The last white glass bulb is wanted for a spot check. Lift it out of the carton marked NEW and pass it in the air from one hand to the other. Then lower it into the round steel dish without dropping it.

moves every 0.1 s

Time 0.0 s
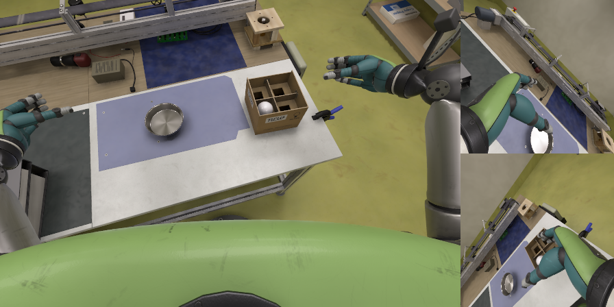C567 R563598349411536527542543580096t515488623i521606624m504606625r487607622l472604602e613614244 L392603326546536581589483457096t515512623i521394624m504394625r487393622l472396602e419626208

hold
Rm500498500
Ri498500500m500481499r500489501l500498501
Ri496500500m500456485r500458494l502476507
Ri495500500m502445462r502437467l506446496
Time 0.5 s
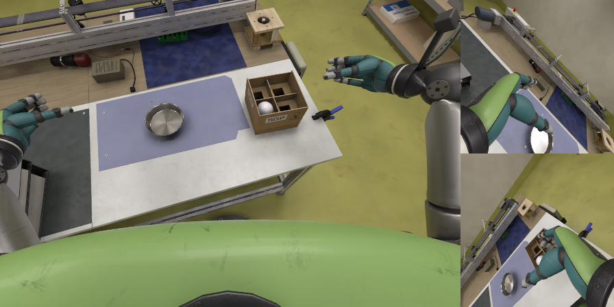C567 R563598349411536527542543580086t515488623i518605624m504573618r487577620l473589608e613614244 L392603326546536581589483457096t515512623i521394624m504394625r487393622l472396602e419626208

Rm502459456r503449447l507439468
Ri498500500m502482469r502476456l505461455
Rl501489465
Rm500499494r500500496l500501483
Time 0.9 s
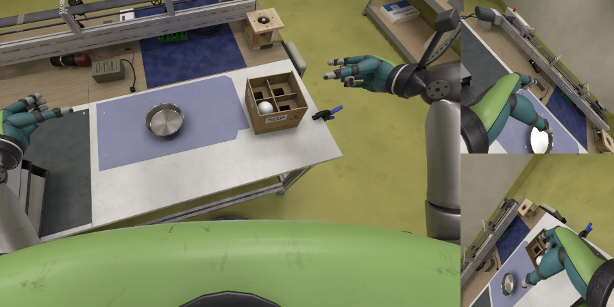C567 R563598349411536527542543580072t515488623i516605624m506544579r490539570l478539564e613614244 L392603326546536581589483457096t515512623i521394624m504394625r487393622l472396602e419626208

Rm500500495r500500498
Rr500501496
Li501500500r500511501l500502501
Rr500500498 Li502500500m501500500r500542494l502524507
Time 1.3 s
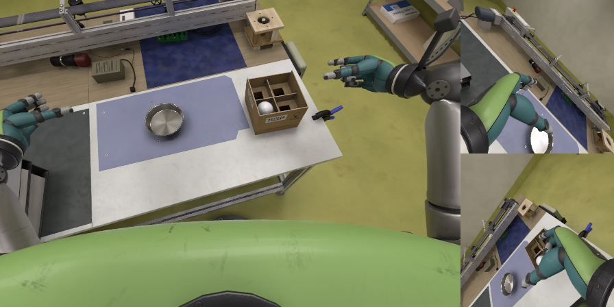C567 R563598349411536527542543580072t515488623i516605624m506544574r490540567l478539560e613614244 L392603326546536581589483457096t515512623i522395624m504394625r487400622l472398603e419626208

Rr500500499 Li502500500m502500500r502563467l506554496
Lr503551448l507561468
Ll504538454
Ll502511463
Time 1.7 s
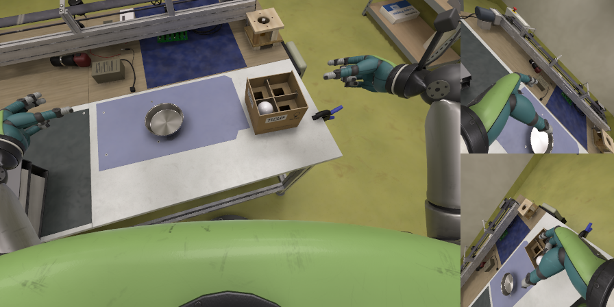C567 R563598349411536527542543580072t515488623i516605624m506544574r490540566l478539560e613614244 L392603326546536581589483457096t515512623i523394624m506394625r490460572l478462569e419626208

Ll501500486
Li501502501r500500495l501500494
R495503502500499498500t500506501i500495501 Lt500494501i501509501m500506500
R487508505499499495500t500511501i500489501 Lt500489501i500514501m500512500
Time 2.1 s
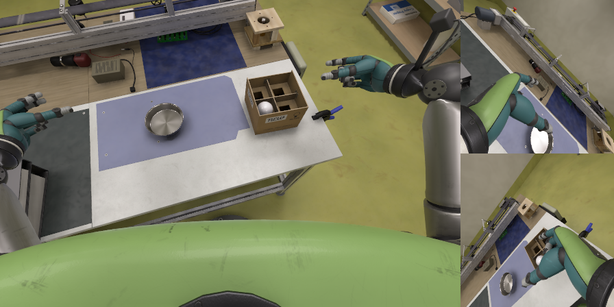C567 R561599350412539526542542580067t515491624i516602625m506544574r490540566l478539560e612614244 L392603326546536581589483457095t515509624i524401626m506397625r490460567l479461560e419627208

R481513508498498491500t500511501i500489501 Lt500489501i500512500m500512500
R476516509497497488500t500512500i500488500 Lt500488500i500510500m500512500
R475516510496496485500t500505501i500494501 Lt500489500i500504500m500510500
R476516510496496484500t500520500i500480500m500500498r500501498l501500498 Lt500494500i500505500m500505500
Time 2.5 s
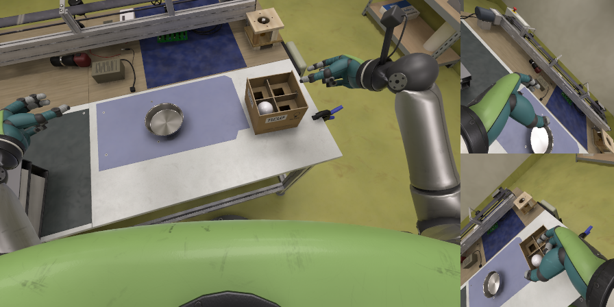C567 R552607353419556520546538581048t515503625i516589626m506544574r490540566l478539560e611613254 L392603326546536581589483457067t515494624i524412626m506412625r490460566l479461559e419627208

R478516509496496484500t500504500i500496500m501500500r500501500l501500500 Li500500499m501500500
R479516508496496484500t500510499i500490499m500500499r500500499l500500499 Lt500491500i500505500m500503500r500499498l500499499
R480516508496496484500t500495500i500506500m500500501r500500501l500500501 Lt500498500i500501500m500502500r500499500l500500501
R480517508497495484500t500497500 Lt500493500i500504500m500504500r500500499l500499500
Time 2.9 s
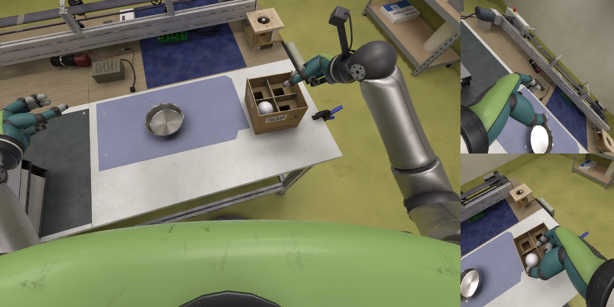C567 R543615356434574511549531582037t515511625i515581626m506544574r490540566l479539559e607611267 L392603326546536581589483457059t515489624i524416625m506414625r490460566l479461559e419627208

R480518508497495484500 Lt500503500i500499500m500501500r500500501l500500501
R481519507496496484500
R480522508496496484500 Lm500499500
R481525508497496485500
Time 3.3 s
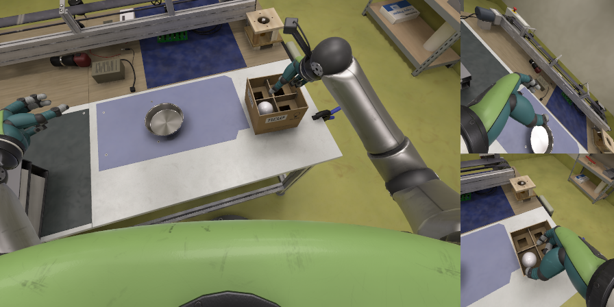C567 R535624360453588503550524584041t515509625i515585626m506544574r490540566l479539560e600611278 L392603326546536581589483457061t515491624i524415625m506415625r490460566l479461560e419627208

R484524506497497487500
R487522504498498491500
R492515503499498495500
hold
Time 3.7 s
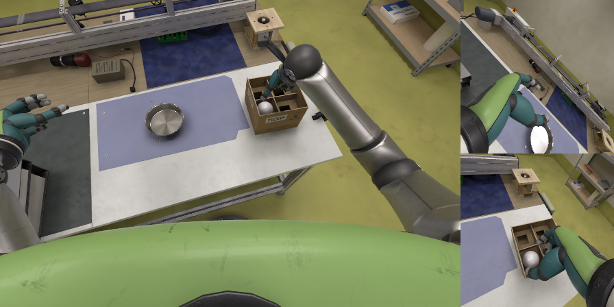C567 R531632361464593499549520585041t515509625i515585626m506544574r490540566l479539560e594611283 L392603326546536581589483457061t515491624i524415625m506415625r490460566l479461560e419627208

R500501500500500499500
hold
R500500500
R501506500
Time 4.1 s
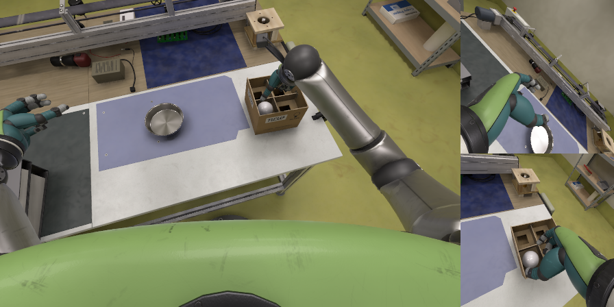C567 R531633361464593499549520585041t515509625i515585626m506544574r490540566l479539560e594611283 L392603326546536581589483457061t515491624i524415625m506415625r490460566l479461560e419626208

R503516499
R503525498
R502528499501501500500
R501528500e502505491
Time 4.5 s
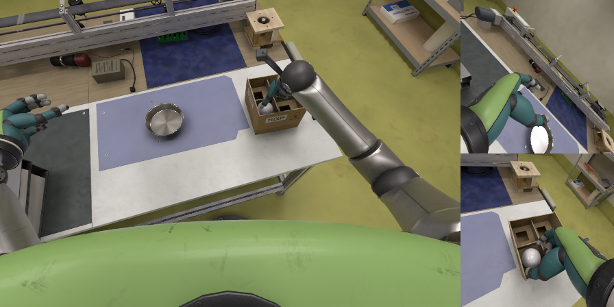C567 R532643360464593500550519584041t515509625i515585626m506544574r490540566l479539560e594614279 L392603326546536581589483457061t515491624i524415625m506415625r490460566l479461560e419626208

R500526500
R500523500
R499519500
R500517500
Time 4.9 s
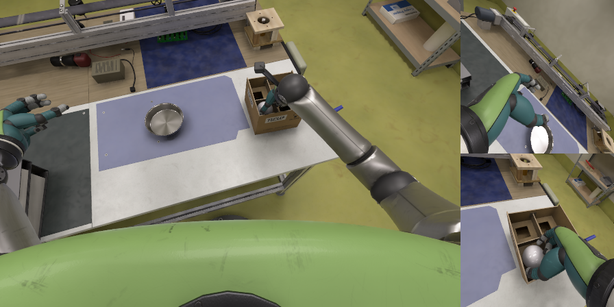C567 R532653361464593500550519584041t515509625i515585626m506544574r490540566l479539560e594616276 L392603326546536581589483457061t515491624i524415625m506415625r490460566l479461560e419626208

R500515500t500499500
R500510500
hold
R500501500
hold
Rt500499500
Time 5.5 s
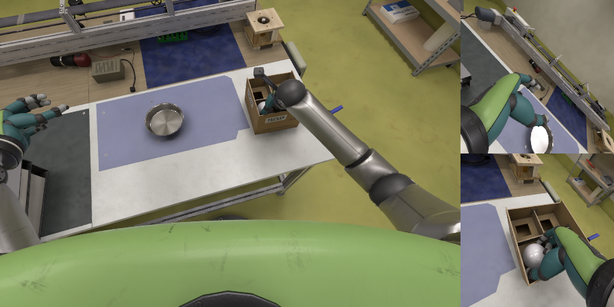C567 R532656361464593500550519584042t515508625i515585626m506544574r490540566l479539560e593617275 L392603326546536581589483457061t515491624i524415625m506415625r490460566l479461560e419626208

Rt500504500i500496500
R500501499
R500502499 L507500504500501501500
R500502500t500500499i500499500 L517501510500504502500
Rt500505500i500493500m500500499r500500499l500500499 L529502517500508503500
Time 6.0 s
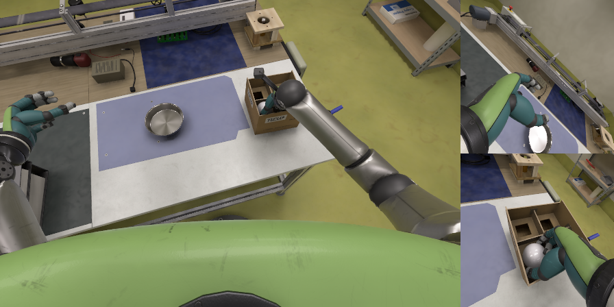C567 R532657361464593500550519584039t515509624i515583626m506544573r490540566l479539560e593617275 L397603329549537579587485454061t515491624i524415625m506415625r490460566l479461560e419627209

Rt500511499i500488499m500500497r500500497l501500497 L539503523500511505500
R500500500t501514499i501486498 L543502526500514507500
R500499500t500516499i501485498m500500497r500500497 L544502526501516508500
R500494500i501485498m500500497r500500497l501500497 L542503525501517507500
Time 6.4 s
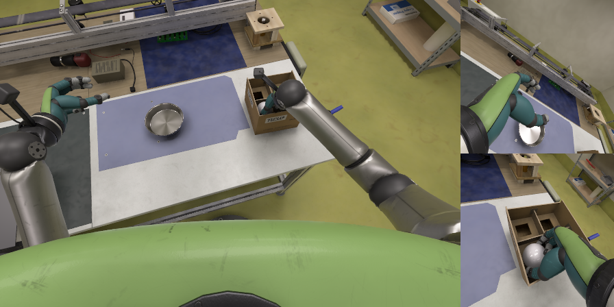C567 R532656360465594500550519584037t515511624i515581625m506544570r490540563l479539557e593617275 L416604340560542568576494436061t515491624i524415625m506415625r490460566l479461560e416628217

R500485500m500500497 L541502524500517508500
R500476500t501516498m500500497r500500497 L539502523500517508500
R500469500m500500497r500500497l500500498 L537502522500517508500
R500460500500499501500e505489512 L536501522500517508500
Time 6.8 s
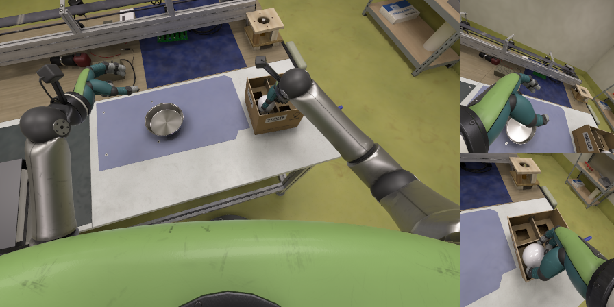C567 R532645360464593500550519584036t515511624i515581625m506544566r490540559l479539554e594615277 L434605349570550551558502418061t515491624i524415625m506415625r490460566l479461560e409627229

R500452500501498501500m500500497r500501497l500500498e507487515 L536501522500517508500
R498450501503495504500 L536502522501517507500
R495451503505491509500 L538502522501518507500
R489461505506489512500m500501499r499501499l500501499 L538502522500517508500
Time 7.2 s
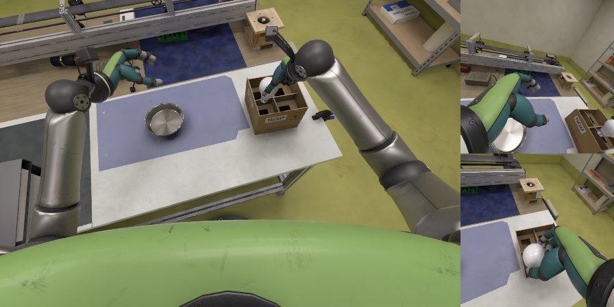C567 R531626361458591501543518589036t515511624i515581625m506544564r490541557l479539552e597610282 L448606357575557535537508408061t515491624i524415625m506415625r490460566l479461560e404624245

R481469509507488514500 L540502524500517509500
R474480512507488514500 L542504524500517508500
R471487514507488514500r500502499l500501499 L545505524501517507500
R468493515507489513500 L546508524501516507500
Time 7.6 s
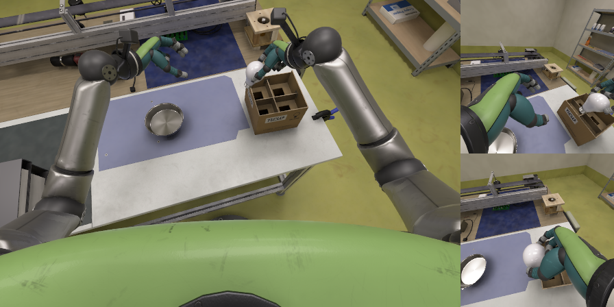C567 R518615367439579501520514597037t515511624i515581625m506545563r490542556l478541551e595610283 L469609368573567514508512401061t515491624i524415625m506415625r490460566l479461560e405619264

R465496517507489513500 L547511523500514507500
R467498515506491511500 L540513516500511505500
R473499512504494508500 L529514509500507503500
R482500508503497504500 L516510504500503501500
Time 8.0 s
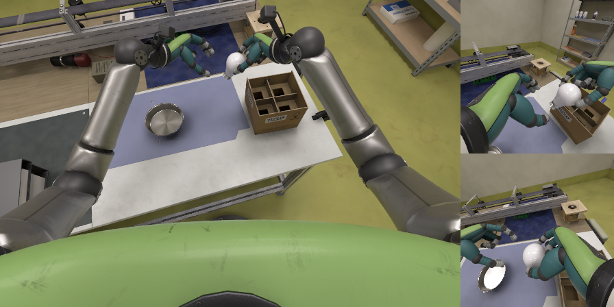C567 R504614372428570498506509599037t515511624i515581625m506545563r490543556l478541551e587612286 L484615374569572503493511401061t515491624i524415625m506415625r490460566l479461560e413616277

hold
L501501500501500500500
hold
Lt500499500i500501500m500501500
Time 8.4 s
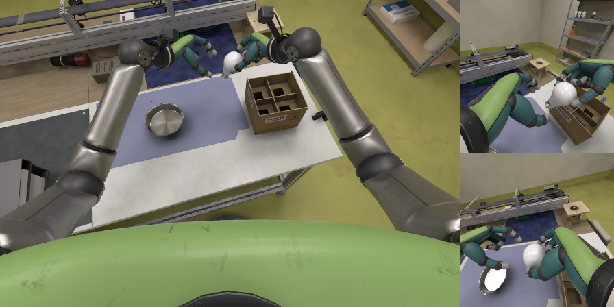C567 R504614373428569499506508599037t515511624i515581625m506545563r490543556l478541551e586612287 L485615374569572503492512401061t515491624i524415625m506415625r490460566l479461560e415617277

L505503500t500495500i500505500m500505500
R500500500 L512507501501501499500
L518512501501503498500t500495500i500505500m500505500
L520515501502503497500t500496500i500505500m500505500
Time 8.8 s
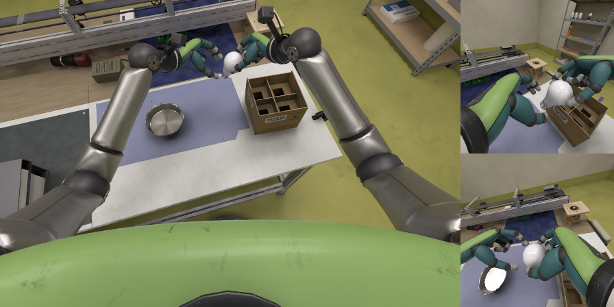C567 R504614373428569499506508599037t515511624i515581625m506545563r490543556l478541551e586612287 L490619374571571502490513401051t515486624i524421625m506420625r490460566l479461560e417618277

L518515501t500496500i500505500m500505500
L516513500t500496500i500505500m500505500
L510509500t500496500i500505500m500505500
Lt500496500i500505500m500505500
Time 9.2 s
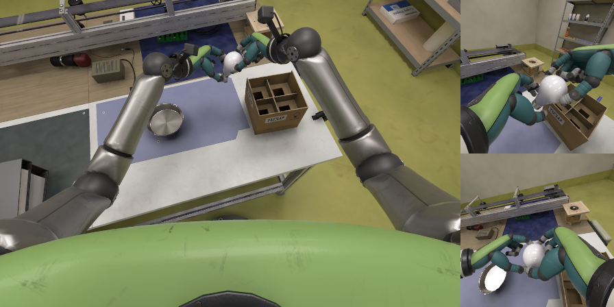C567 R504614373428569499506508599037t515511624i515581625m506545563r490543556l478541551e586612287 L496624375572570503489515402040t515482624i524427625m506427625r490460566l479461560e422620276

Lt500496500i500505500m500505500
Lt500496500i500505500m500505500
Lt500496500i500505500m500505500
Lt500495500i500500499m500505500
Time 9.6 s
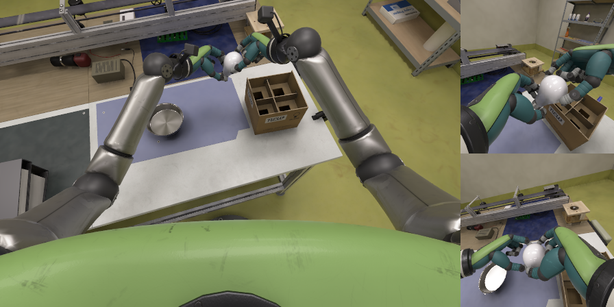C567 R504614373428569499506508599037t515511624i515580625m506545563r490543556l478541551e586612287 L496624375572570503490515402030t515477624i524431626m506433625r490460566l479461560e422620276

Lt500495500i500499500m500505500
Lt500495500m500505500
Lt500495500m500500499
Lt500499500i500501500m500502499
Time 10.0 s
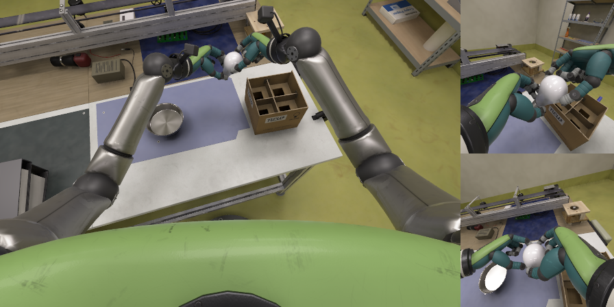C567 R504614373428569499506509599037t515511624i515581625m506545563r490543556l478541551e586612287 L496624375572570503490515402026t515473625i524429626m506434626r490460566l479461560e422620276

Rt500515499 Lt500494498i499504499m500505498r500500499l500500499
Rt500507500i501493500 Lt501489497i499507498m500509497r500500497l500500497
R501499500t500499500i500501500 Lt501486496i499507498m500510497l501500497
Lr500500497
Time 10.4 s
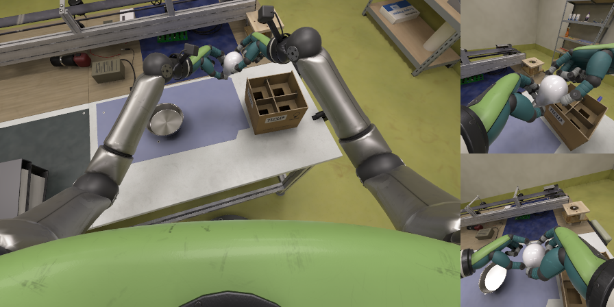C567 R504614373428569499506509599039t515509624i515582626m506545563r490543556l478541551e586612287 L496624375572570503490515402023t515472624i523432625m507436625r490460564l479461557e422620276

R501499500t500499500i500502500 Lr500500497l501499498
R506495500t500498500i500502500 Ll500500498
R513488500t500497500i500503500 Lr500500497l500500498
R522479501t500492500i500509500m500499505r500499502l501498502 L494501498r500500497l500500498
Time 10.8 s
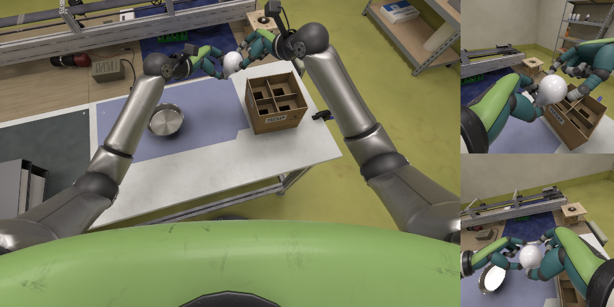C567 R508610373428569499506508599043t515507624i515585626m506545563r490543556l478541551e588611287 L496624375572570503489515402023t516472624i523432625m507436626r491460560l479460555e422620276

R530471501t500488500i500513500m500500506r500498506l501498505e523484504 L483503495500500501500
R534467500499499500500t500491500m500500506r500499504 L472506491502498505500r500499497l500499498
R534466500m500500506r500499503 L464507488504496510500
R529471500m500499505r500498504l500500502 L462507487505494513500
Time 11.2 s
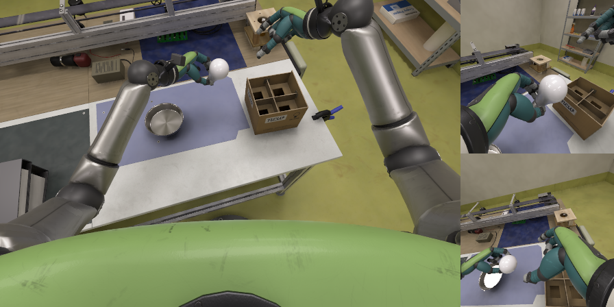C567 R522596373428569498506509599059t515497624i515597626m506544571r490541561l479539556e598604289 L482627371564577509492518402023t516472624i523432625m507436626r491459557l479459552e414620271

R522479500 L463507488505493514500r499499499l500499499
R514487501m500500502l500500502 L467507488505493515500
Rr500500502 L470506489505494515500
Rl500500502 L471507490505494515500i500505499r500499499l500499499
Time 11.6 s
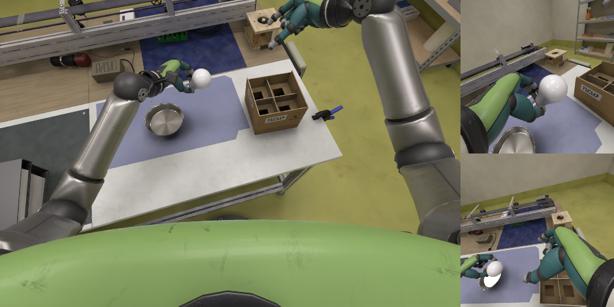C567 R527591373428569498506509599059t515497624i515597626m506544574r490539565l478539558e602601289 L467630366544588521498524403023t516472624i523432625m507436626r490458557l478459552e407621262

Rr500501501 L471507490505493515500
Rr500501501l501500502 L473507490505493515500
L473508490505493515500
L473509490506493515500
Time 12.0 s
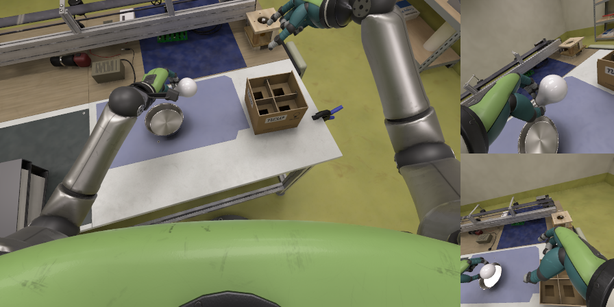C567 R527592373428569498506509599059t515497624i515597626m506544574r490540566l479539560e601601289 L456633362523592530501531405023t516472624i524432625m507436626r490458556l478458551e403621253

L473511490506493515500
L472513490505493516500
L471514490505493516500
L471518490505493515500
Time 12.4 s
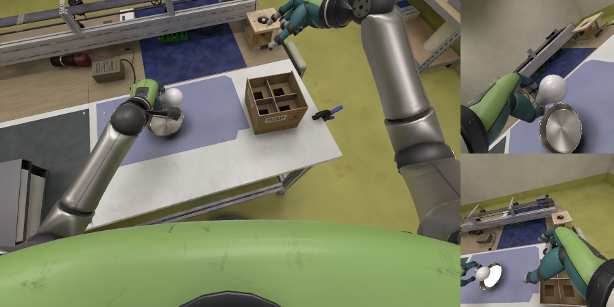C567 R527592373428569498506509599059t515497624i515597626m506544574r490540566l479539560e601601289 L441639358495592540503540408023t516472624i524432625m507436626r490458556l478458551e402623244

L470522489505494514500
L474524490504495512500
L481521493503496508500
L490515497502498505500
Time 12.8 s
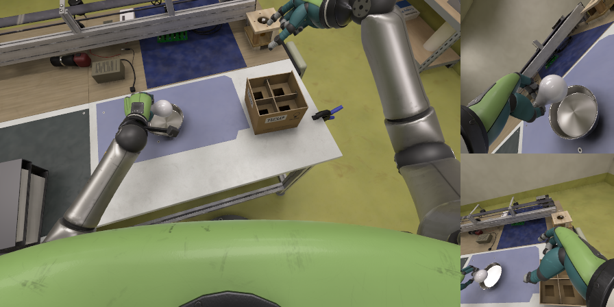C567 R527592373428569498506509599059t515497624i515597626m506544574r490540566l479539560e601601289 L431648355480588544503545411023t516472624i524432625m507436626r490458556l478458551e404625234

L496507499
hold
hold
L501501500
L501508504500499501500
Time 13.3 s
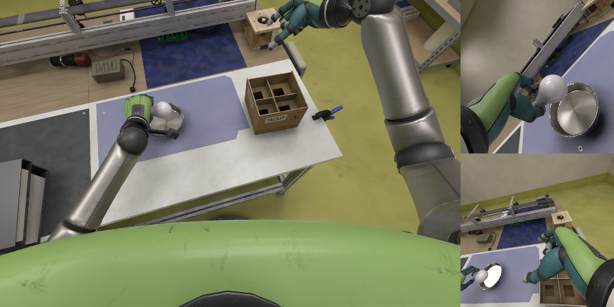C567 R527592373428569498506509599059t515497624i515597626m506544574r490540566l479539560e601601289 L430650355477587544503546411023t516472624i524432625m507436626r490458556l478458551e405625233

L501517509500499503500
L501523510500499504500
L500526508500498505500
L501527505
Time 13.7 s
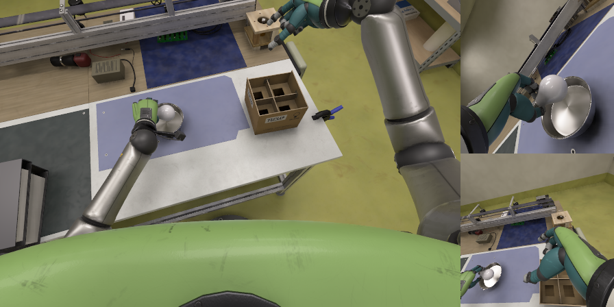C567 R527592373428569498506509599059t515497624i515597626m506544574r490540566l479539560e601601289 L430660359471585543502546411023t516472624i524432625m507436626r490458556l478458551e411628236

L501526503500499502500e510504502
L500522501e506502501
L500517500e506502499
L500513499
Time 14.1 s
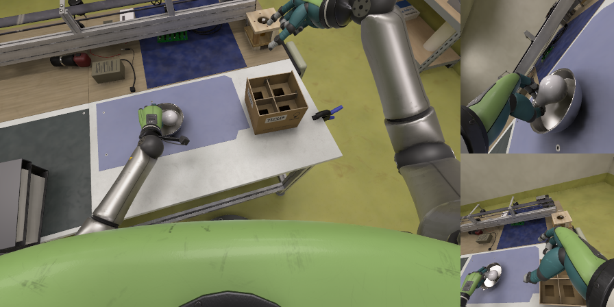C567 R527592373428569498506509599059t515497624i515597626m506544574r490540566l479539560e601601289 L430669359470585543502546411023t516472624i524432625m507436626r490458556l478458551e415629236

L500508500
L500505500
hold
hold
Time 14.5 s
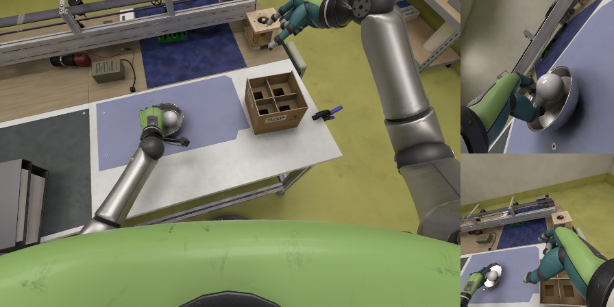C567 R527592373428569498506509599059t515497624i515597626m506544574r490540566l479539560e601601289 L430671359470585543502546411023t516471624i524432625m507436626r490458556l478458551e416630236

hold
L500500500t500493498i500502500m499505498
L500499499t499500500i500501500m500500501
Lt500501500i500499500m500499500
L500498500t500502500i500498500m500498500
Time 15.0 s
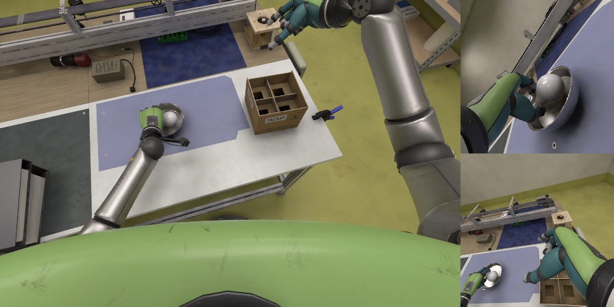C567 R527592373428569498506509599059t515497624i515597626m506544574r490540566l479539560e601601289 L430671359470585543502546411025t516473624i524431625m507435627r490458556l478458551e416630236

L501498500t500502500m500498499
L501497499t500502500i500497500m500497500
L502492497t500508500i500492500m500489499r500500503l501502502
L503485496t500513500i500486500m500485499r500501504l500501502
